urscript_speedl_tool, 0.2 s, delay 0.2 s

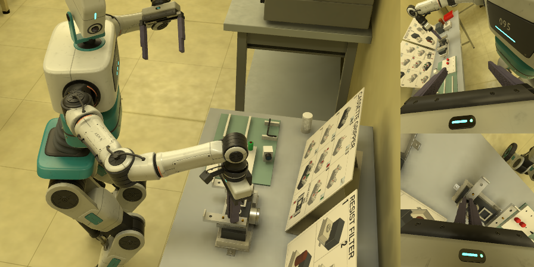R 73 1178 1017, 0 100 0, -32 0 95, 8. L -144 1008 1608, 5 63 -77, -93 32 20, 128. Base. Camera 1269, -1 65 76, 100 2 0

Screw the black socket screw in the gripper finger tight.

speedl(in_tool([0.000, 0.000, 0.000, 0.00, 0.00, -0.02]), a=5) # right
rq_move(210) # right
speedl(in_tool([0.000, 0.000, 0.000, 0.00, 0.00, 0.00]), a=5) # left
rq_move(0) # left
set_base([0.000, 0.000, 0.00])
